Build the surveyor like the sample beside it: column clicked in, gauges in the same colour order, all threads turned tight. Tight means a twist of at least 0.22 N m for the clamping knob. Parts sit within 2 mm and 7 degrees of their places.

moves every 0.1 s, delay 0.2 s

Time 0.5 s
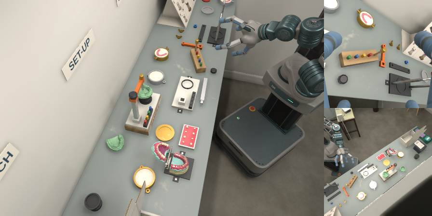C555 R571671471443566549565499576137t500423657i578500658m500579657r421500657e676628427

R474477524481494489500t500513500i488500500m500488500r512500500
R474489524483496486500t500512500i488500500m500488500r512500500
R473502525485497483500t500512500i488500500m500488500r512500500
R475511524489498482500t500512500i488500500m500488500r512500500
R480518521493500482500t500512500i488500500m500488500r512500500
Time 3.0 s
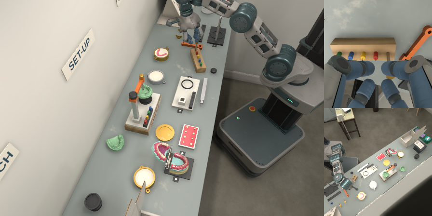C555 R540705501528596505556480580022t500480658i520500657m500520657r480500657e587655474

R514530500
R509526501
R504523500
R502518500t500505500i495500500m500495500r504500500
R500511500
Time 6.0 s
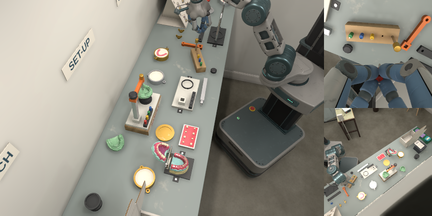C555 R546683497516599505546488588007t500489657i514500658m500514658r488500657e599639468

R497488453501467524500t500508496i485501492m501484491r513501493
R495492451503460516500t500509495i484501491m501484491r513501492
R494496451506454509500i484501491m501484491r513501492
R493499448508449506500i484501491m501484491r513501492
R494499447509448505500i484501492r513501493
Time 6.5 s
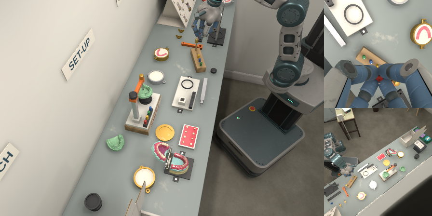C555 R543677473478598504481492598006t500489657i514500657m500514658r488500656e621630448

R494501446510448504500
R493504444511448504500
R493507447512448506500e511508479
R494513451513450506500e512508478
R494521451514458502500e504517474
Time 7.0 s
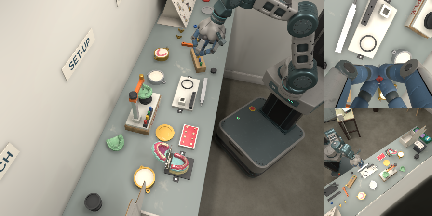C555 R539679441468595496409470528006t500489657i514500658m500514658r488500656e627633437

R492532451514466498500e495524471
R493544455514470495500
R495551463514473494500t500508496i484501491m501484491r513501493
R496553470513476493500
R497550476510481494500
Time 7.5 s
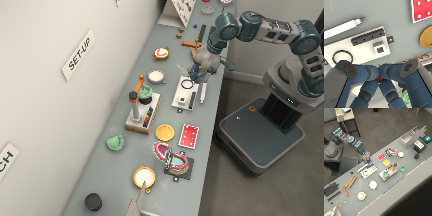C555 R536697420474597500408476469006t500489657i514500658m500514657r488500656e624644423

R498543487506489497500
R500532495
R500516499500500500500
R500505500i485501491m501485491r512501493
Rt500505498i489501494m501488494r508501496
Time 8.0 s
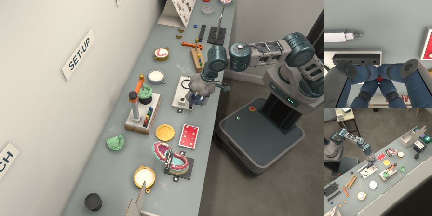C555 R535716413479598506414485451006t500489657i514500658m500514657r488500656e620649417

Ri489501494m501488494r508501496
Ri488501494m501488494r508501496
Ri488501494m501488494r509501496
R499501501t500506497i488501494m501488494r509501496
R498502503501500499500i488501494m501488494r509501495
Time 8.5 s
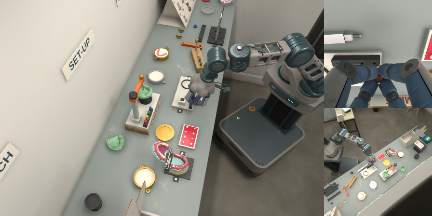C555 R535716413479598505414484451007t500489657i514500658m500514657r488500657e620649418

R497503504i488501494m501488494r509501495
R497503504501500499500i488501494m501488494r509501495
R497503504501500499500i488501494m501488494r509501495
R497503504501499499500i488501494m501488494r509501495
R498503503i488501494m501488494r509501495
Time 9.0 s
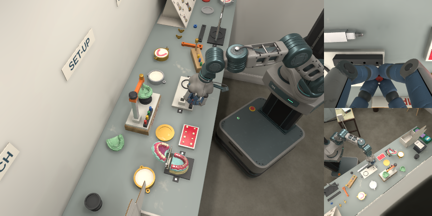C555 R534718415481598507414487451007t500489657i514500658m500514657r488500657e617650418

R500503501i488501494m501488494r509501496
R500503500i488501494m501488494r509501496
R500502500i488501494m501488494r509501496
R500502501i488501494m501488494r509501495
R500502500i488501494m501488494r509501495
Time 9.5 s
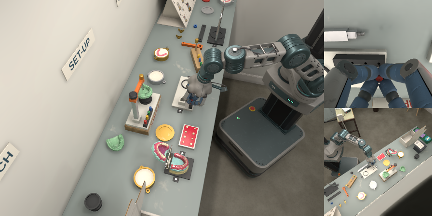C555 R533719416481598507414487450007t500489657i514500658m500514657r488500657e617650418

R500503500i488501494m501488494r509501495
R500504500i488501494m501488494r509501495
R500505500i488501494m501488494r508501495
R500505500i488501493m501488493r509501495
R500505500i488501493m501488493r509501495
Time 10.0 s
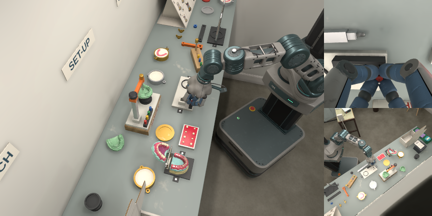C555 R533721416481598507414487450007t500489657i514500658m500514657r488500657e616651418

R500506500t500505497i489501494m501489494r508501496e500507499
Rt500502499i495501498m501495498r503501498e500506499
R500502500t500499500i501500500m500501500r499500500
Rt500497500i503500500m500503500r497500500
Rt500496500i504500500m500504500r496500500
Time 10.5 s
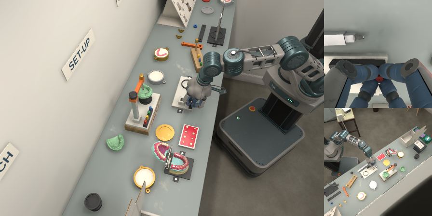C555 R533723416481598507414487450008t500488657i515500658m500515658r487500657e616652418

Rt500492500i506500500m500506500r493500500
Ri504500500m500503500r495500500
Rt500496500
Rr499500501
Rr499500501
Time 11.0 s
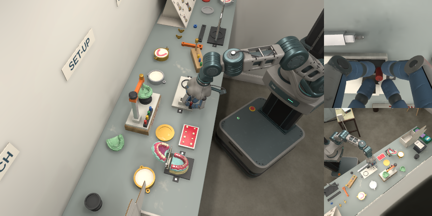C555 R533723416481598507414487450022t500479657i521500658m500521658r480500658e616652418

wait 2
R500487500
R501475501
R502470506499499502500
R504472515498498505500
R509480534495495510500e533478526
R514489550493492515500e545473536
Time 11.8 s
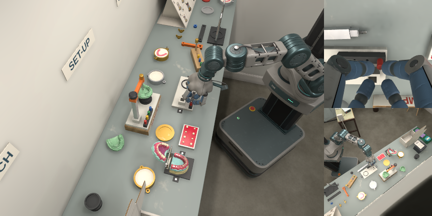C555 R534714417479598506415485449022t500479657i521500658m500521658r480500658e620647420

R518493559495491513500e540480535
R518493559500491508500e528487527
R517493560504491504500
R516494561506491501500
R516494561507491500500
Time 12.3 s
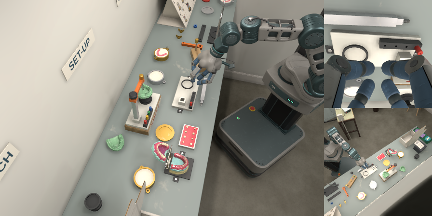C555 R541708444460592497428467439022t500479657i521500658m500521658r480500658e638638435

R516495559507491500500
R515494554506492499500
R513495548503493498500
R510496544501494495500
R510496543499495493500
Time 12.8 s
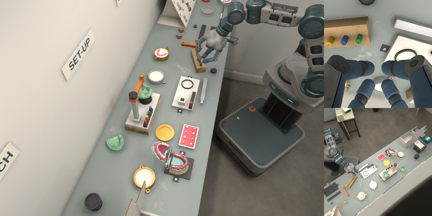C555 R550704475460592501439474425022t500479657i521500658m500521658r480500658e639636445

R508496538498495493500
R507497531498496493500
R504498518
hold
R501500499500499500500
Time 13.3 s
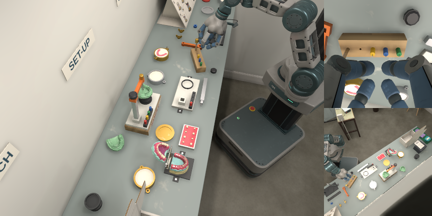C555 R555703495471596496444480420022t500479657i521500658m500521658r480500658e629639456

hold
hold
R496509500500501500500e498508503
R492519500e496511503
R488527500500501500500
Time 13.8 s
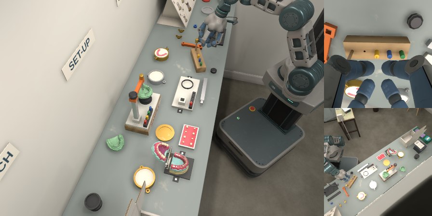C555 R554704495472596496444480420022t500479657i521500658m500521658r480500658e629640457

R487529500500501500500
R490527500
R494523500
R497519500
R499517500t500504500i495500500m500495500r505500500
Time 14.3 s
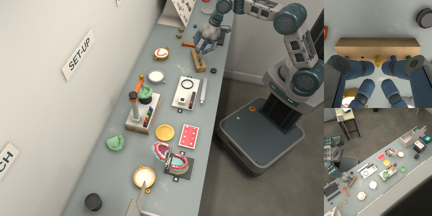C555 R549718495472596495443480420022t500479657i521500658m500521658r480500658e625646458

R500511500
Rt500505500i494500500m500495500r506500500
Rt500505500i494500500m500495500r506500500
Rt500505500i494500500m500495500r506500500
R500500500t500505500i499500500m500495500r501500500
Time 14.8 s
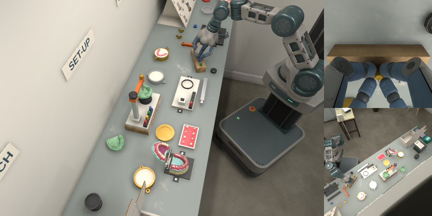C555 R549723495472596496443480420012t500484657i516500658m500516658r485500658e624647459

Rt500502498i494500497m500495497r505500497
Rt500506496i488500493m500490494r511500493
Rt500509494i483500490m500485490r517500490
hold
hold
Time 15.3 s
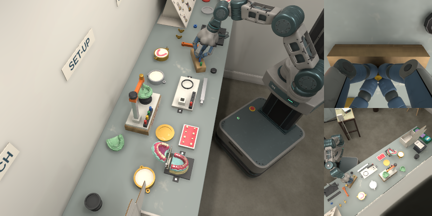C555 R549723495472596496443480420007t500487657i513500658m500513657r487500658e625647458

R500488500m500486492
R500475499
R499469495500501502500
R498470488501502505500
R496481471503504513500
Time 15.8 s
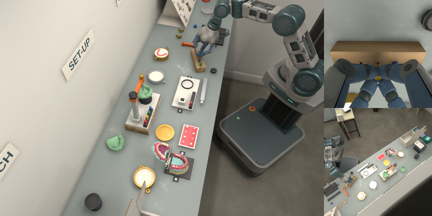C555 R549716495471596496443480420007t500487657i513500657m500513657r488500657e626644457

R496492456503507521500e546478463
R496498444500509519500e539476462
R493500439495509512500e525482469
R490501436490508505500
R491500435486507502500
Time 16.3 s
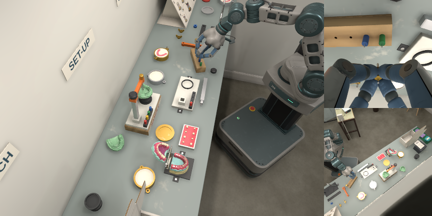C555 R545709474447585502442465427007t500487657i513500657m500513657r488500657e642634441

R491499436484507500500
R490500436485507497500
R489500437494507489500
R489500441503507481500
R490501452509508476500
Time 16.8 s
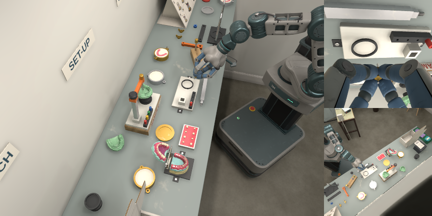C555 R540709439447584489432451446007t500487657i513500657m500513657r488500657e640634432

R492504465511508476500
R495514477507505484500
R498523486
R501517495
R501506499500499500500
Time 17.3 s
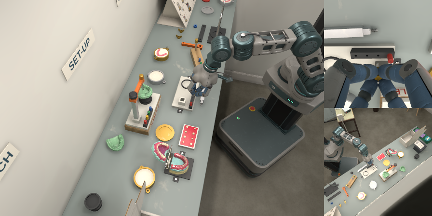C555 R537713420479598506414485451007t500487657i513500657m500513657r488500657e621642421

hold
R499500501
hold
R498501502
R497502503e500504501
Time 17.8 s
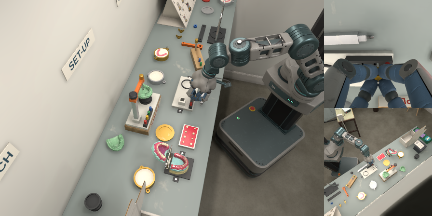C555 R537716419480598506415485450007t500487657i513500657m500513657r488500657e621642421

R496503504e497505501
R497503503499500500500
R496503503
R497503504
R497503503
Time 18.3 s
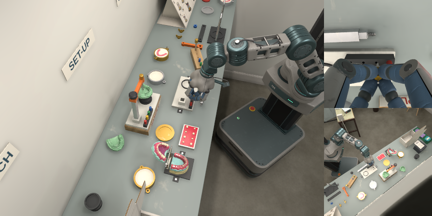C555 R535718421479598505415484450007t500487657i513500657m500513657r488500657e620644422

R499503502
R500503501
R500502500
hold
R500502500
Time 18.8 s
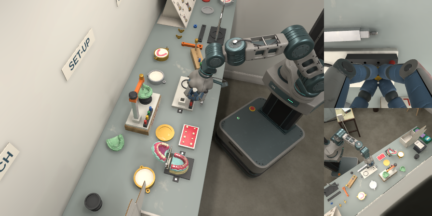C555 R535719421480598505414485451007t500487657i513500657m500513657r488500657e619644422

R500503500
R500504500
R500504500
R500505500
R500506500
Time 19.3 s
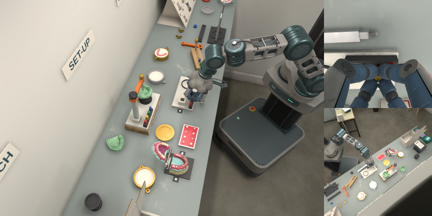C555 R535721421479598505415484450007t500487657i513500657m500513657r488500657e619644422

R500506500
R500504500t500504498i492500496m500493497r508500496
R500502500t500501500i499500500m500499500r501500500
Rt500498500i502500500m500502500r498500500
Rt500496500i504500500m500504500r496500500
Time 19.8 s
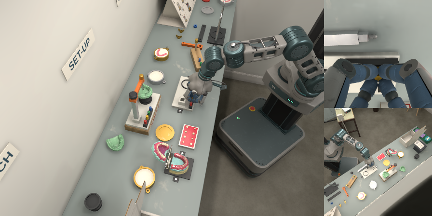C555 R535723421479598505415484451008t500486657i514500658m500513657r487500658e618645422

Rt500494499i507500499m500506499r493500499
Rt500495500
Ri503500500m500503500r496500500
Rt500499501
hold
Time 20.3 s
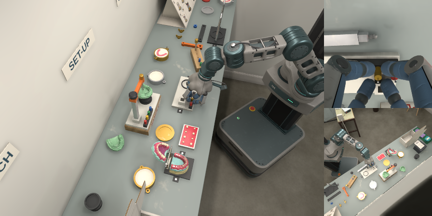C555 R535723421479598505415484451022t500480657i521500658m500520657r480500657e618645422

hold
Rm500501500
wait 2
R500487500
R500475501500500501500
R502470505499499503500
R504474511497498506500
R508482521493495514500
R513490531491493522500
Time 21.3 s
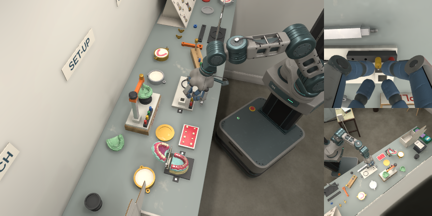C555 R535713423475597503416480450022t500480657i521500658m500521657r480500657e623641424

R519492543494491521500
R522492552500490516500
R522493558506490509500e528493517
R522492559511491503500e518497513
R521492555513491499500
